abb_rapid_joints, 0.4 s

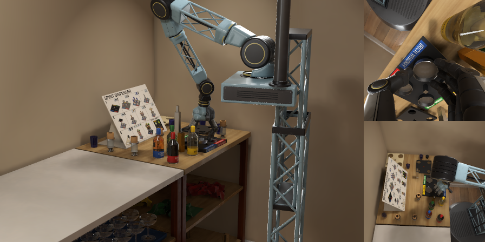R joints 8 63 -31 136 -51 -31 2, 382 -266 60, 7 -8 -99, 91 42 3, 58, tips 0 -39 176, 30 32 177, 0 43 178, -30 26 177. Torso joints 708. Base. Camera -311 2367 827, 28 -93 -24, -96 -29 1
MoveAbsJ [7.6,62.8,-30.7,135.8,-51.2,-31.4,2.0], vmax, fine, tool0;
g_MoveTo 58.2;
Set_thumb [0.0,-38.8,175.5];
Set_index [30.3,31.7,177.3];
Set_middle [0.0,42.7,178.1];
Set_ring [-30.3,25.9,176.9];
Set_torso [707.5];
Set_base [0.0,0.0,0.0];

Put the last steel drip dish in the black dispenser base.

MoveAbsJ [7.5,63.5,-30.9,135.7,-50.7,-32.5,0.9], vmax, fine, tool0;
g_MoveTo 43.3;
Set_thumb [0.0,-20.7,170.8];
Set_index [30.3,23.6,175.2];
Set_middle [0.0,25.7,175.1];
Set_ring [-30.3,20.1,175.1];
